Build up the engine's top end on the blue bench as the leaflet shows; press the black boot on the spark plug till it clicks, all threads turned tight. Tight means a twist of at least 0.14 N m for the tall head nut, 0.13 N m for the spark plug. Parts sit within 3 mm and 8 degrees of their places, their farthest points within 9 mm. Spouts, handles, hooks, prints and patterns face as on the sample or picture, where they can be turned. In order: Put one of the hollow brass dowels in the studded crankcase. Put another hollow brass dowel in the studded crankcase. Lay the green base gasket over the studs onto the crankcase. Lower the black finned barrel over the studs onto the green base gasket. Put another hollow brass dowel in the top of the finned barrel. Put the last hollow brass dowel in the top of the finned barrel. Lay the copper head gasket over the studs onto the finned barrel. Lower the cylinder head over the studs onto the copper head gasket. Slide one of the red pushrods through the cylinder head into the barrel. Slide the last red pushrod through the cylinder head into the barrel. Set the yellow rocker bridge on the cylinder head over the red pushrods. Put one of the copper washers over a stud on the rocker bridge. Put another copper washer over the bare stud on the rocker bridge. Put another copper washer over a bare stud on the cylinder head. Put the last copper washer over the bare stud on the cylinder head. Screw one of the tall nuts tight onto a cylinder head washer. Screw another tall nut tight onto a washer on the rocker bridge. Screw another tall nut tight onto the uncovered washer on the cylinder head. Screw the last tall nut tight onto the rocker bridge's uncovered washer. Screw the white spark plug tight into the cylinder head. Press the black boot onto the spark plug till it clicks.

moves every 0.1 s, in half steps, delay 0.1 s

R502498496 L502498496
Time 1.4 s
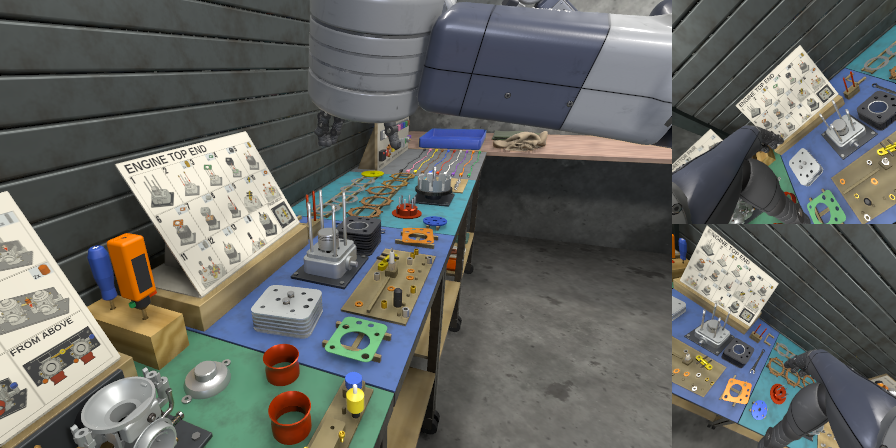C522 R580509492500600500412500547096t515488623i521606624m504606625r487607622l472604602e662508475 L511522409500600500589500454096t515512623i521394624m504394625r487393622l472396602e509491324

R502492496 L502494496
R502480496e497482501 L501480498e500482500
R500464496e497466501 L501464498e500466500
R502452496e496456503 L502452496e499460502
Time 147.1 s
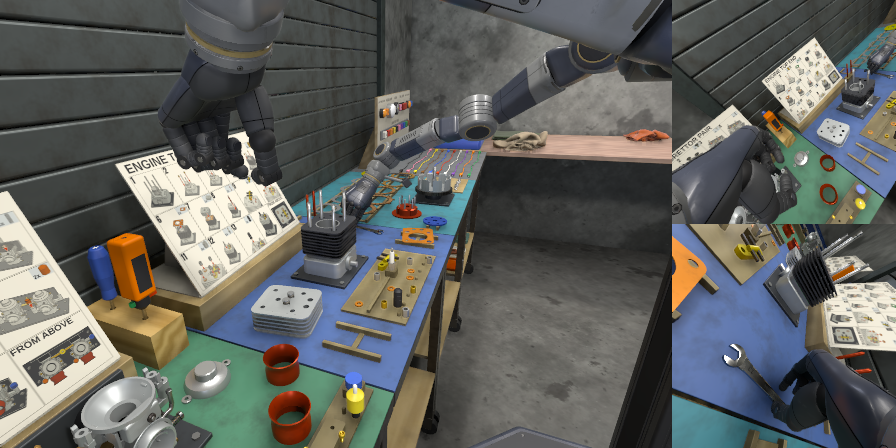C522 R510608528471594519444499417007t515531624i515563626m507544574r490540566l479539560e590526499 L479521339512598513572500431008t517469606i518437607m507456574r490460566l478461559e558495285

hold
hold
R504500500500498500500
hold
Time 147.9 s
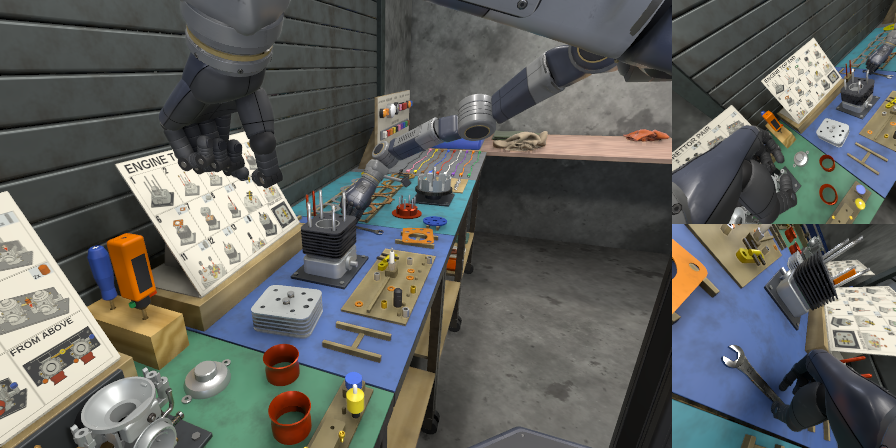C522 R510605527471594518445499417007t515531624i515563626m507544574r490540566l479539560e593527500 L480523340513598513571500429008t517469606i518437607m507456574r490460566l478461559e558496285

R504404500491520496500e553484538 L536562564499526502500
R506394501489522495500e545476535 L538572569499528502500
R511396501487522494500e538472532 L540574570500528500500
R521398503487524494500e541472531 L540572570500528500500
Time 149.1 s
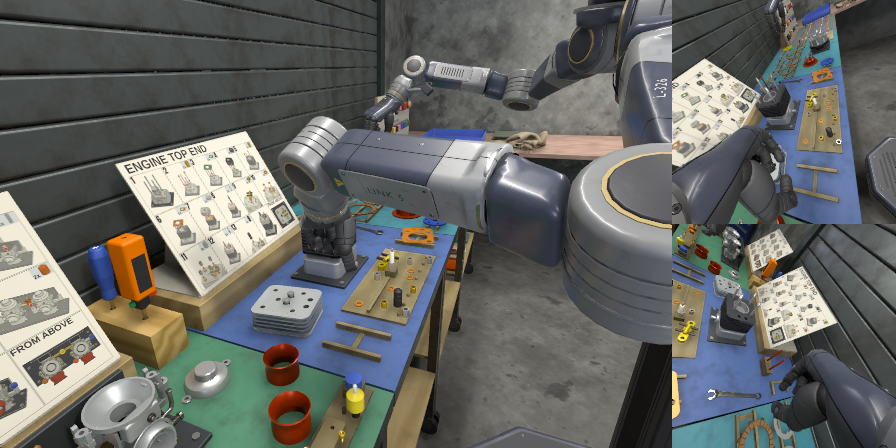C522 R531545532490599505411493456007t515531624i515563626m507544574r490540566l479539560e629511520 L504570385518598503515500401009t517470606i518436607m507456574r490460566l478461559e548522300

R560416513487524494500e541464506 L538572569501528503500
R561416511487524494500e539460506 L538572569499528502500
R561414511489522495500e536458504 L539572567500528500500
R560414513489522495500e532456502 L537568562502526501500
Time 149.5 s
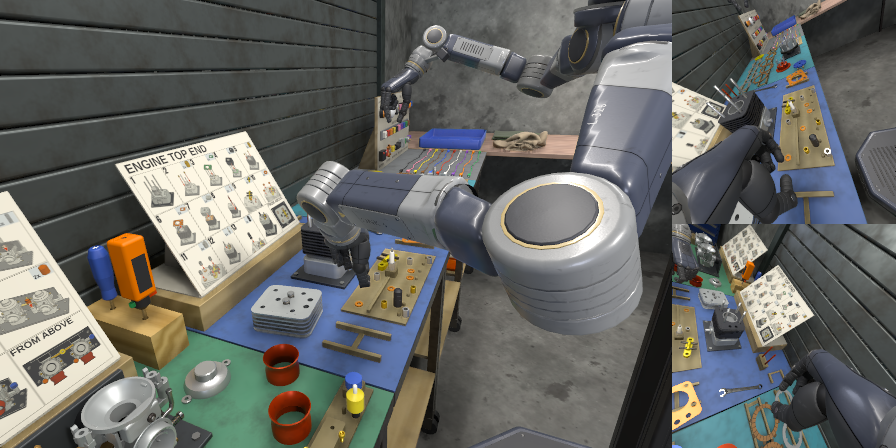C522 R544526535494600498404494473007t515531624i515563626m507544574r490540566l479539560e640502522 L512586401518598498493500400009t517470606i518436607m507456574r490460566l478461559e541529312

R558414512487522494500e529454500 L532560553502522501500
R559416511487522494500e529450499 L521548535500514500500
R559416511490524493500e530446497 L512536517
R557420510490522493500 L505518503502502501500
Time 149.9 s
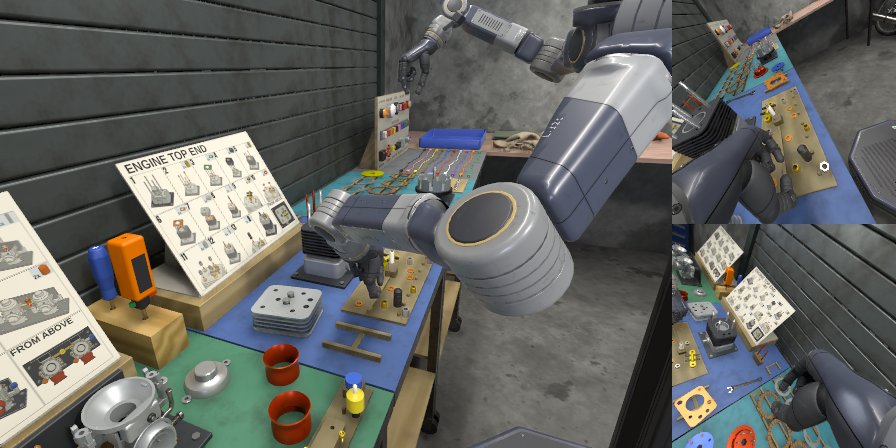C522 R557507538497599490401496491007t515531624i515563626m507544574r490540566l479539560e648492522 L519600413518598496477500403009t517470606i518436607m507456574r490460566l478461559e537534324

R551430509491520496500
R535460506493514497500 L501498498
R521490501495508497500
R509500500
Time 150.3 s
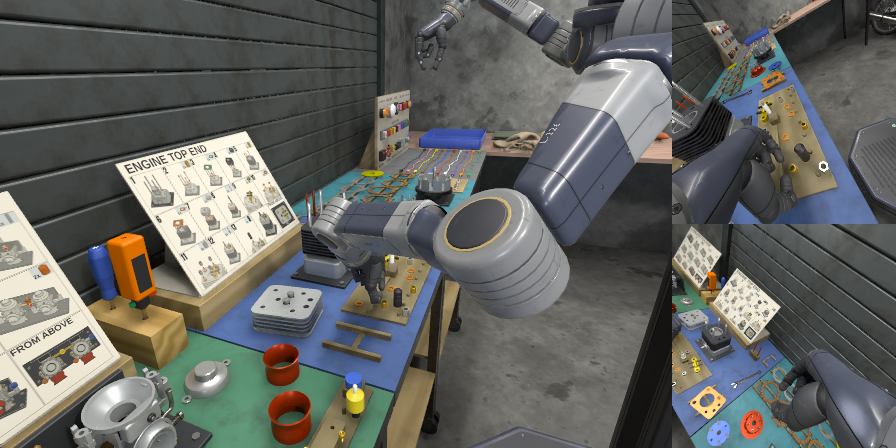C522 R568493540499599484400500506007t515531624i515563626m507544574r490540566l479539560e653484521 L519602413517598496476500403009t517470606i518436607m507456574r490460566l478461559e538535325

hold
hold
hold
hold
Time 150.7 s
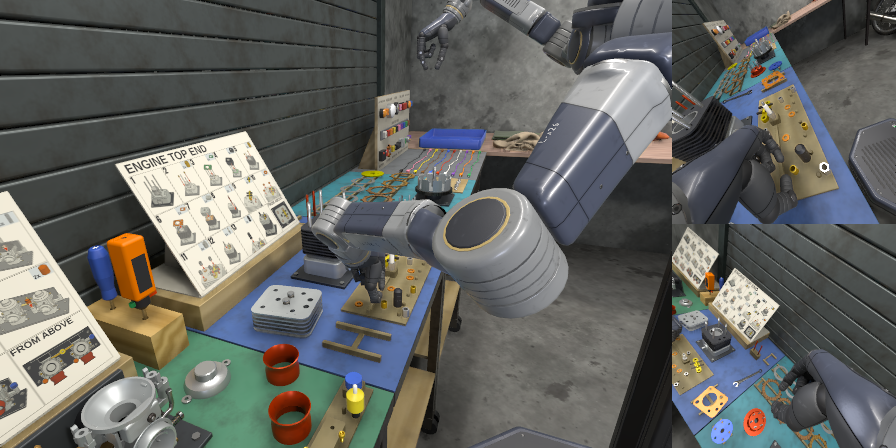C522 R569493540499598482400500507007t515531624i515563626m507544574r490540566l479539560e653484521 L519602414517598496476500403009t517470606i518436607m507456574r490460566l478461559e538535325

hold
R502500496 L500500496
R501500494
L500500496
hold
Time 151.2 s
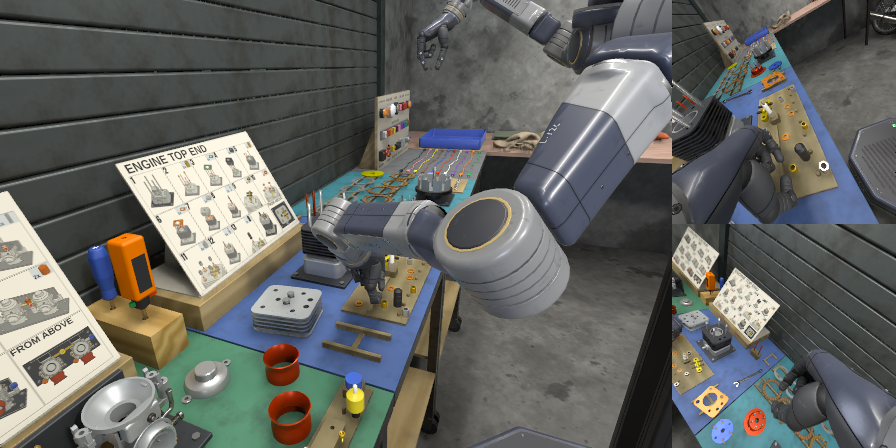C522 R569493540499598482400500507007t515531624i515563626m507544574r490540566l479539560e654484521 L519603413517598496476500403009t517470606i518436607m507456574r490460566l478461559e538535325

hold
hold
L509508504
L516516508
L513520504
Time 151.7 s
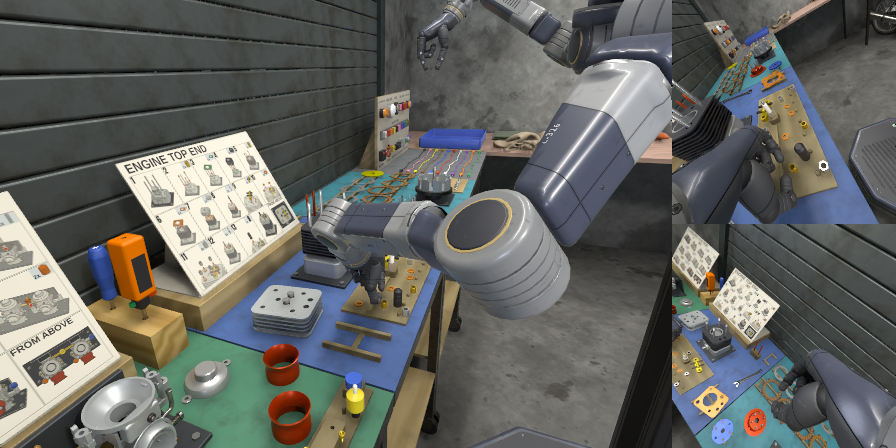C522 R569493540499598482400500507007t515531624i515563626m507544574r490540566l479539560e654484521 L520603414517598496476500403009t517470606i518436607m507456574r490460566l478461559e538536325

L504522500
L503520499
L501516498
L499510497
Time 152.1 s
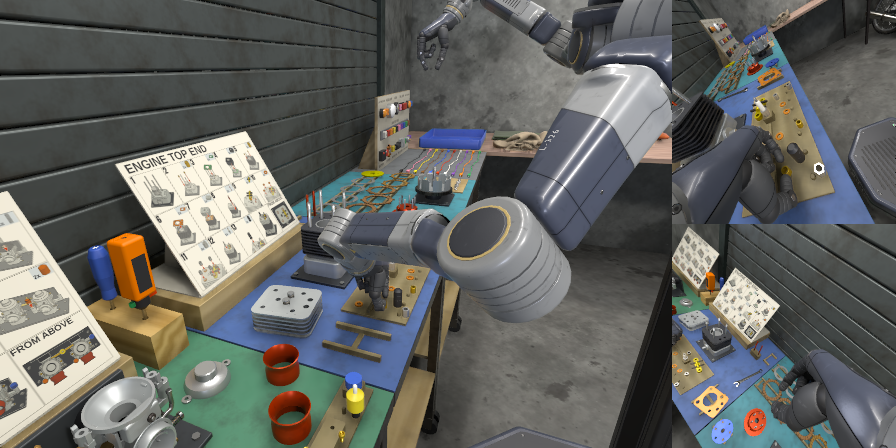C522 R569493540499598482400500507007t515531624i515563626m507544574r490540566l479539560e654484521 L522608415517598496476500403009t517470606i518436607m507456574r490460566l478461559e539538327

hold
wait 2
L503498499t500495500i500504500
hold
Li500504500
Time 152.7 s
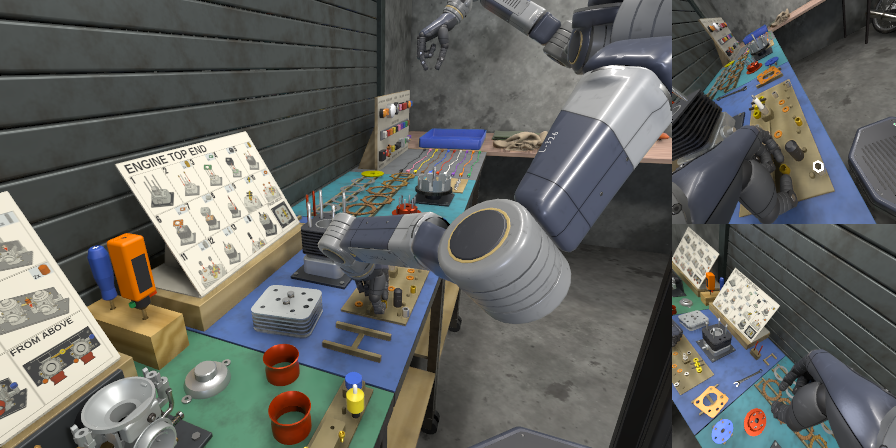C522 R569493540499598482400500507007t515531624i515563626m507544574r490540566l479539560e654484521 L521609415517598496476500403008t517469606i518436607m507456574r490460566l478461559e540539327

Li500505500
hold
Lt500502500i500501500
Lt501500499i501501499r500500499
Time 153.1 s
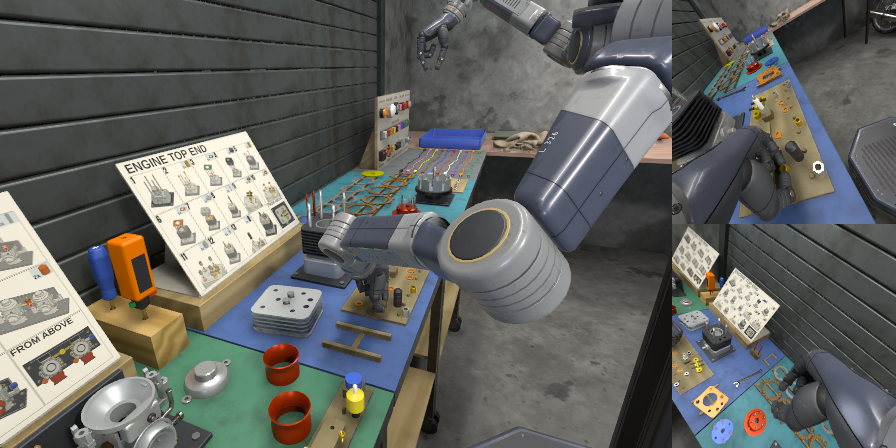C522 R569493540499598482400500507007t515531624i515563626m507544574r490540566l479539560e654484521 L521609415517598496476500403002t517466606i518441608m507456574r490460566l478461559e540539328

Lt501496497i501504497m500500497r500500497l501499498
Lt501493497i501506497
Lm500500497r500500497l501499497
Lt500493498i501507498m500500497r500500497
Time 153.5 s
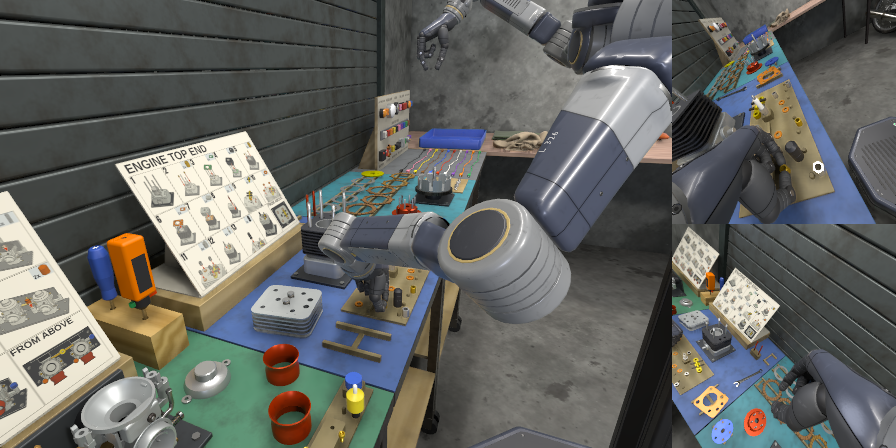C522 R569493540499598482400500507007t515531624i515563626m507544574r490540566l479539560e654484521 L521609415517598496476500403001t518465605i519442607m507456572r490460564l479460558e540539328

Li501507497m500500497r500500497l500500498
Lm500500497r500500497l500500498
L501496498t501493497m500500497r500500497l500500498
L501480498499498502500i502507496m500500497l500499498e492486494
